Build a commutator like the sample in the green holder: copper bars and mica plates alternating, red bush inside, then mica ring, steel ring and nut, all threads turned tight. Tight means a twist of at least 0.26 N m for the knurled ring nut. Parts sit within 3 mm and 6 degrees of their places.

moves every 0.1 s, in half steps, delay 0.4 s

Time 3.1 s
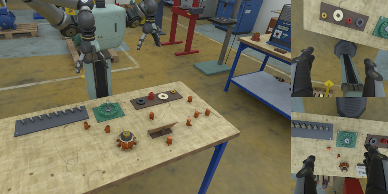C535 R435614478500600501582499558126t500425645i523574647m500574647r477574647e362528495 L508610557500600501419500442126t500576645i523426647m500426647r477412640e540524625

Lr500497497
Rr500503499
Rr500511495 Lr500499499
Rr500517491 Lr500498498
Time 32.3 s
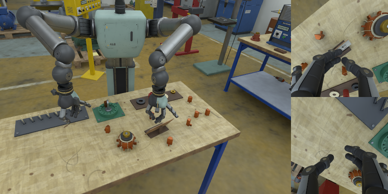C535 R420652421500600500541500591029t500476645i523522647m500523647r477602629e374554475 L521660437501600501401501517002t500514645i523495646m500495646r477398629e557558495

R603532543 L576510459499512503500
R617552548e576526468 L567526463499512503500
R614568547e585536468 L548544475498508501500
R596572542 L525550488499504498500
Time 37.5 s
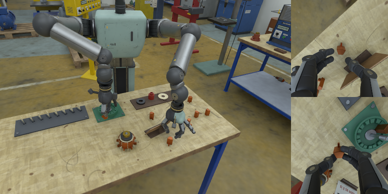C535 R454661456499600501505499600011t500485644i523511646m500513647r477578645e388554470 L541672426500600500404500529029t500524645i523477647m500477647r477398629e557567493

R492510530503482501500
R495504513503492501500
Ri500492497m500484493
hold
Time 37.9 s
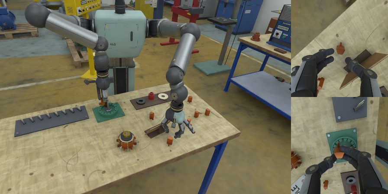C535 R447660476498600504460495591010t500485644i523510646m500513647r477578645e384551472 L541672426500600500404500529029t500524645i523477647m500477647r477398629e557567493

hold
hold
hold
hold
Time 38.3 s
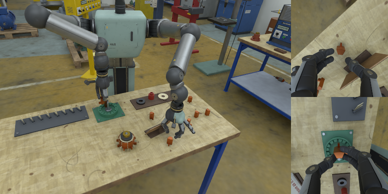C535 R446661479497600505455494589010t500485644i523510646m500513647r477578645e384551472 L541672425500600500404500529029t500524645i523477647m500477647r477398629e557567493

R501500502496500500500
R501506502
R499512503497500499500
R499520503497500499500
R499528503
R501532502
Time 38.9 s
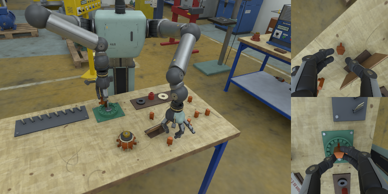C535 R446662478497600504455496589010t500485644i523510646m500513647r477578645e385552472 L541672425500600500404500529029t500524645i523477647m500477647r477398629e557567493

R501532502
R501530502
R499524503
R498518501
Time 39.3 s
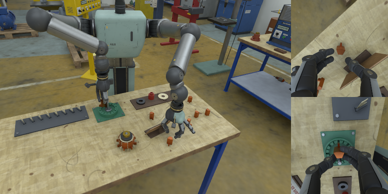C535 R446668478498600503455497589010t500485644i523510646m500513647r477578645e386556470 L541672425500600500404500529029t500524645i523477647m500477647r477398629e557567493

R498512501
R499506503
hold
hold
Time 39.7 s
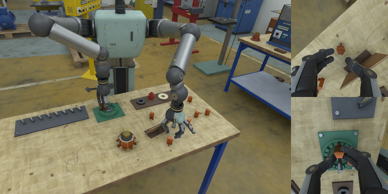C535 R446674478498600503455497589010t500485644i523510646m500513647r477578645e387560468 L541672425500600500404500529029t500524645i523477647m500477647r477398629e557567493

hold
R501498502t500507497i500496499m500491497 L499502503500504500500
R501500502t500501500i500499500m500499500 L496506502500506500500
Rt500499500i500501500m500501500 L496514502
L499522503
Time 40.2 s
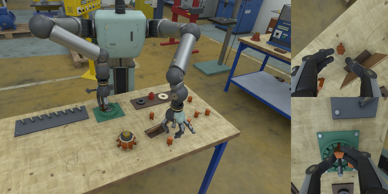C535 R446675478498600503455497589010t500485644i523510646m500513647r477578645e388561468 L541672425500600500404500529029t500524645i523477647m500477647r477398629e557567493

Rt500499500i500501500m500501500 L500526504
R499496503i500501500 L500526504t500498500i500502500m500502500
R499480503t500495500i500506500m500505500r500502499 L499520503t500495500i500505500m500505500
R499460503t500491500i500512500m500509499r500513493 L499514503
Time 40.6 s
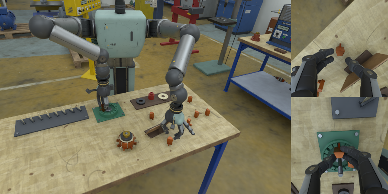C535 R446675478498600503455497589014t500483645i523512646m500515647r477578645e388561468 L541675425500600500405500531029t500524645i523477647m500477647r477398629e556569492

R499436503t500491500i500512500m500507499r500518489e489454519 Lt500495500i500505500m500505500
R497416499500496500500t500496500i500507500r500518488e482440527 Lt500495500i500505500m500505500
R490406485500484500500i500501500m500501500r500513491 Lt500495500i500505500m500505500
R481412465502470499500t500501500r500508494 Lt500495500i500505500m500505500
